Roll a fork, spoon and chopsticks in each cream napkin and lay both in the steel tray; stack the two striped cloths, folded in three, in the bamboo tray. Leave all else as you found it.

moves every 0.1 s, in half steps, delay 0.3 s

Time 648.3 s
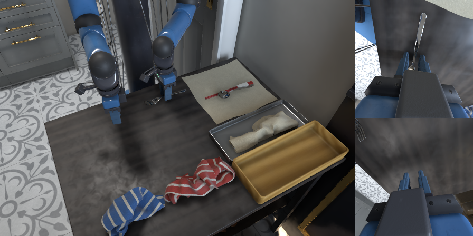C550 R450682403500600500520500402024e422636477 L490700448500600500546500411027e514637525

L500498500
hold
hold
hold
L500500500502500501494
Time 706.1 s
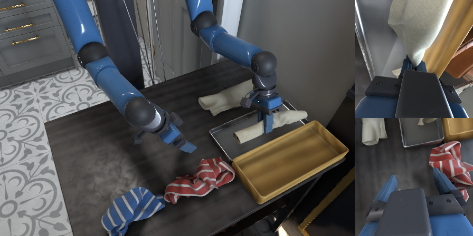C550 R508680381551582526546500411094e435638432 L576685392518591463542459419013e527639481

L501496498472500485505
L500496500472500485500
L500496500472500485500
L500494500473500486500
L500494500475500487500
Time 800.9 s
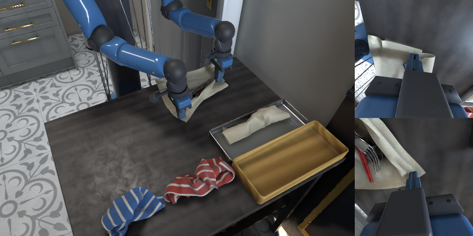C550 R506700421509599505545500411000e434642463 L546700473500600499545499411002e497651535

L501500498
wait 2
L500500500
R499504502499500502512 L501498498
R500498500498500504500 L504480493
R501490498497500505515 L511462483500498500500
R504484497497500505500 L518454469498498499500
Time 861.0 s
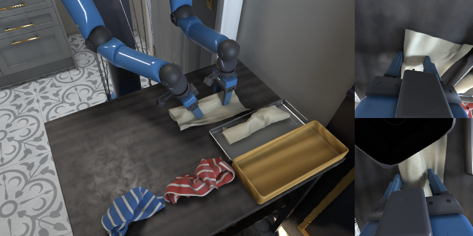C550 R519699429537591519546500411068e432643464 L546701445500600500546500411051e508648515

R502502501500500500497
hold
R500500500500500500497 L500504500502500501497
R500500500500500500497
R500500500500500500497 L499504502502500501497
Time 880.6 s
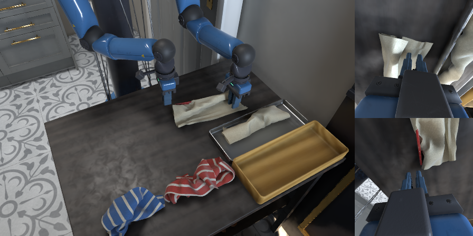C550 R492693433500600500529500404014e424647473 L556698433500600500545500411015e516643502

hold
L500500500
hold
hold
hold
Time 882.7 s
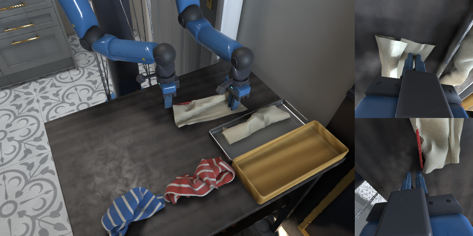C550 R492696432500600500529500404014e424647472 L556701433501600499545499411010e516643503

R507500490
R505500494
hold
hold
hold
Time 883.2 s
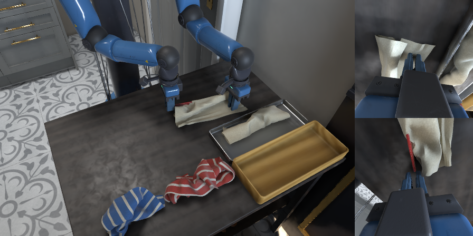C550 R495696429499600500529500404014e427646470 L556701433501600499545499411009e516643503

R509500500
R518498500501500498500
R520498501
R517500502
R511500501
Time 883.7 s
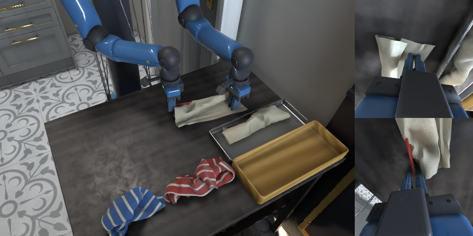C550 R496696428499600500529500404014e428645470 L556701433501600499545499411009e516643502

R506498501
hold
R500500500
hold
hold
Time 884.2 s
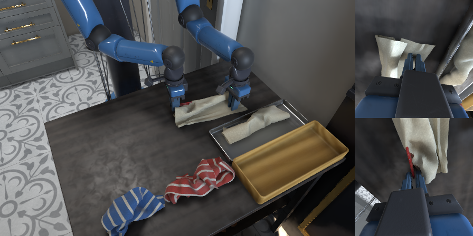C550 R499696429500600500529500404014e431644469 L556701433501600499545499411009e516643502

R500500500500500500497
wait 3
R500500500500500500497
hold
R501500498500500500497
hold
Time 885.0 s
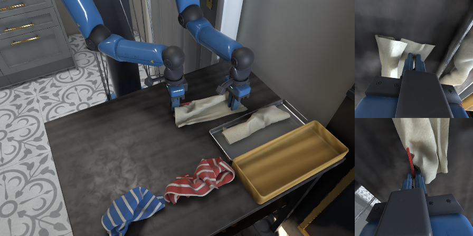C550 R499696429500600500529500404005e431644469 L556701433501600499545499411009e516643502

hold
hold
hold
R500500500500500500506
hold
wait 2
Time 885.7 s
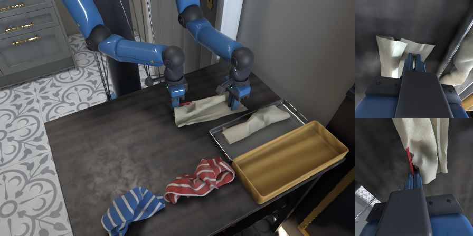C550 R499696428500600500529500404003e431644469 L556701433501600499545499411009e516643502

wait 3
R505500503500500500506
R510500503
R512500504
R512500504
R512500504
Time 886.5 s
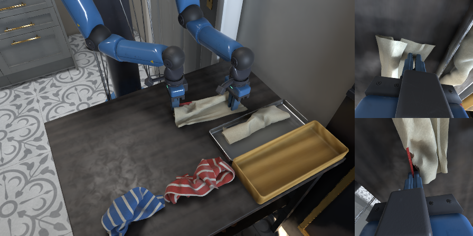C550 R500696429500600500528500404003e431644469 L556701433501600499545499411009e516643502

R513500502
R510502503
R510502503
hold
R504500502
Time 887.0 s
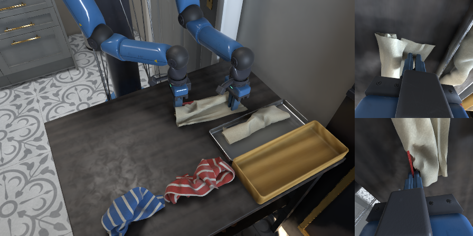C550 R503696430500600500529500404003e433643468 L556701433501600499545499411009e516643503

hold
hold
hold
R503500499
R507500499500498500500
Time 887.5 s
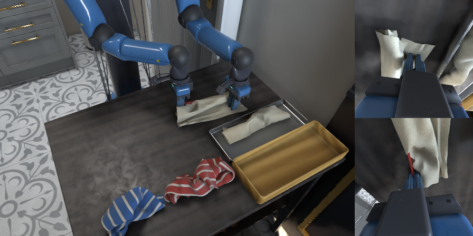C550 R504696430500600500528500404003e434643468 L556701433501600499545499411009e516643502

R511500501500496500500
R513500502500494500500
R513500502
R511502501500496500500
R511502501500494500500
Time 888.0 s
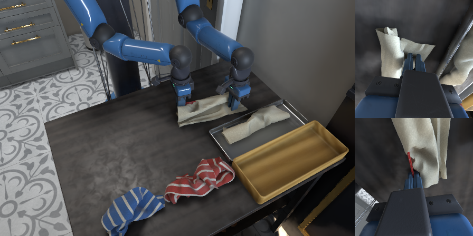C550 R505696430500600500530500405003e435643468 L556701433501600499545499411009e516643503

R511500501
R513500502499496502500
R513500502500496500500
R512502504500496500500
R510502503500496500500
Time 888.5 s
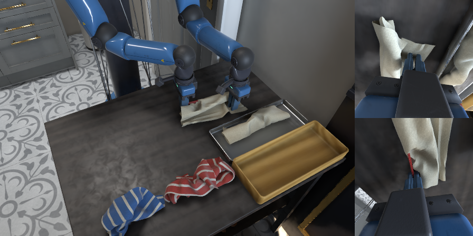C550 R508696431500600500534500406003e437641467 L556701433501600499545499411009e516643503

R510500503500496500500
R508500502500496500500
hold
hold
hold
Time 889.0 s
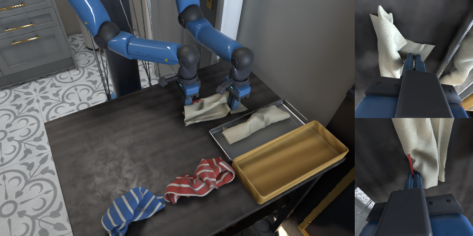C550 R511696431501600500538500407003e439640467 L556701433501600499545499411009e516643503

R495500497
R489500495
R485500495
R483500494499500502500
R483500494
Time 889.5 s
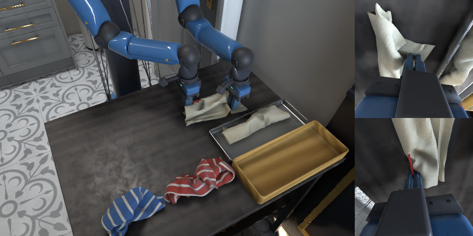C550 R511696431501600500539500408003e440640467 L556701433500600499545499411009e516643503

R485502495
R485502495
R485500495
R485500495
R488500494
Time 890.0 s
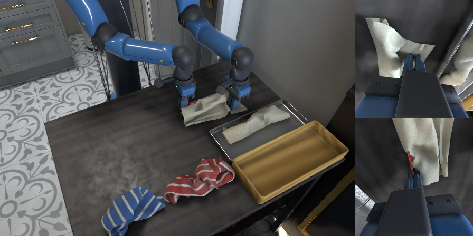C550 R507696430500600500539500408003e436642467 L556701433501600499545499411009e516643503

R491500495501498503500
hold
hold
hold
hold
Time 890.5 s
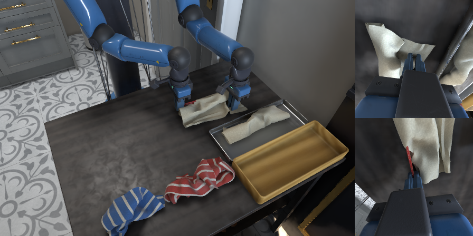C550 R503696428500600500539500408003e434643467 L556701433501600499545499411009e516643503

L500488500502500501504
L501476503502502501507
L505468507
L510468516
L517468529
L525470544
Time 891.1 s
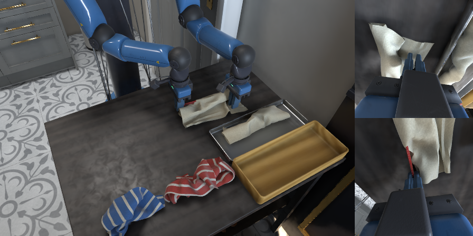C550 R504696428499600500539500408003e434643467 L557697433500600500545500411009e516643502

L531474554
L532480557
L526490554
L522496549
L518502543
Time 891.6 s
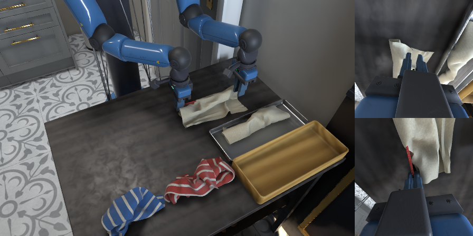C550 R504696428499600500539500408003e434643467 L563689444500600500545500411016e517645507

L516504535
L511504523
L504502513
L502502505
hold
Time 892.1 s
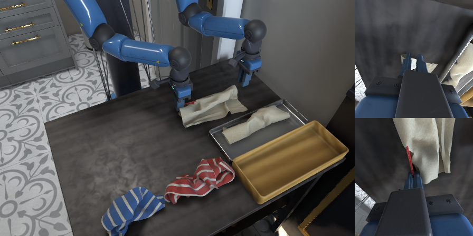C550 R504696428499600500539500408003e434643467 L568689456500600500545500411016e516647514

hold
hold
L500502500
L500506500
L500510500500502500500
L497510501
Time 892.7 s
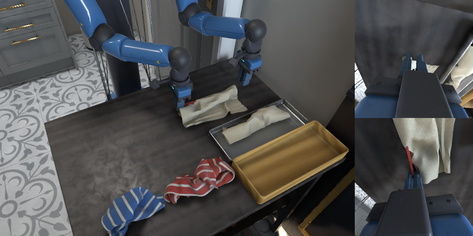C550 R504696428499600500539500408003e434643467 L569690457500600500545500411016e516647515

L497510501500502500500
L499510502500502500504
L500512500500502500500
L500512500500502500500
L499510502500502500500
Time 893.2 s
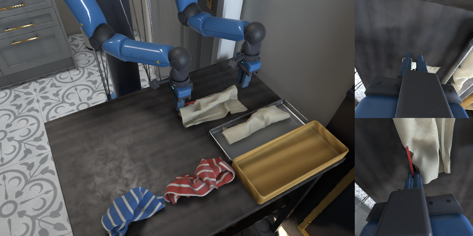C550 R504696428499600500539500408003e434643467 L568692457500600500543500410016e515647515

L497510501500502500500
L498510499
L498510499500502500500
L498510499
L496512498
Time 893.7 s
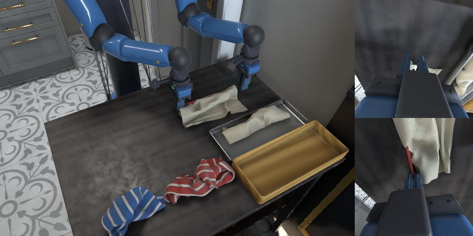C550 R504696428499600500539500408003e434643467 L568695457500600500542500409020e515647516

L495510497
L495508497
L493504496
L490502497
L488500496
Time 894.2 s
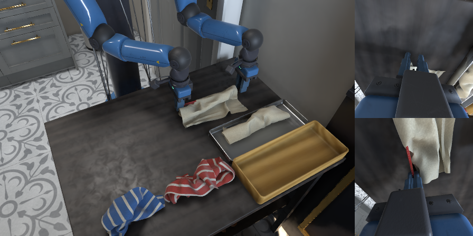C550 R504696428499600500539500408003e434643467 L567698457500600500541500409020e514647516

L489500495
L491500495
L491500495
L489498495
L489498495
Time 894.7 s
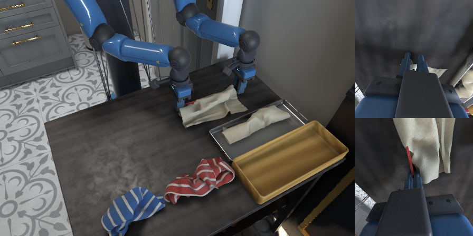C550 R504696428499600500539500408003e434643467 L565699456500600500541500409020e513648516

L488500496
L488500496
L489500495
L491500495
L490500497
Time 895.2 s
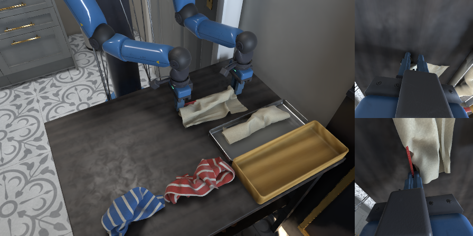C550 R504696428499600500539500408003e434643467 L562699454500600500541500409020e512648516

L488500496
L489500495
L489500495
L489500495
L488500496
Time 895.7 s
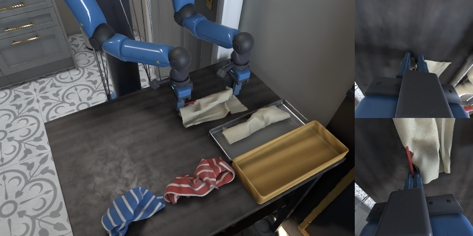C550 R504696428499600500539500408003e434643467 L559699453500600500541500409020e511648516

L490498497
L495498497
R500500500
L498500499
hold
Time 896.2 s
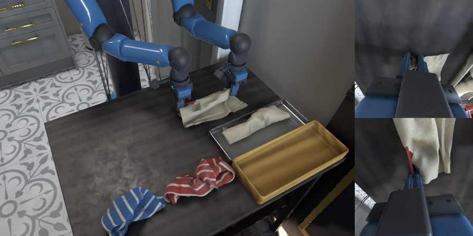C550 R503696428499600500539500408003e434643467 L557699452500600500541500409021e510648516

hold
L502500501
L509500505
L518500509
L523500512
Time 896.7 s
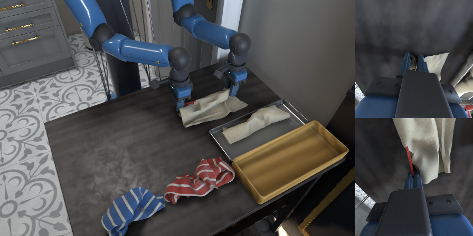C550 R503697428499600500539500408003e434643467 L556699452500600500541500409021e510648516

L523500512
L523500512
R498500499500500500510 L523500512
R500500500500500500509 L523498512
L522496509
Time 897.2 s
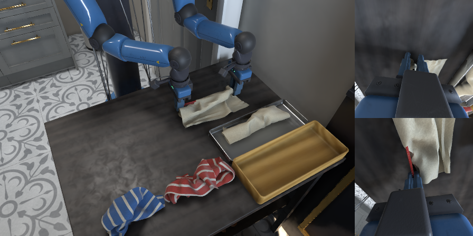C550 R504697428499600500539500408003e434643467 L562699454500600500541500409020e512648516

L519486498500498500500
L514474487500494500500
L510468480500494500500
R496498500 L507470477500494500500
R484496501 L498482461
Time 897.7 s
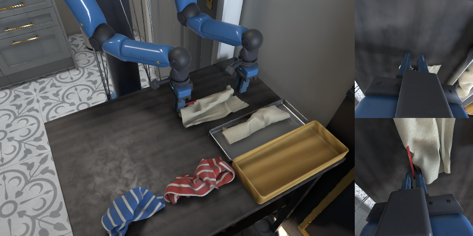C550 R504697428499600500539500408013e434643467 L567697456500600500542500409020e514647515

R474492502 L485498445
R475480501 L481504436
R483468498 L482504435
R488462496 L483504437
R492464494500500500505 L484504443
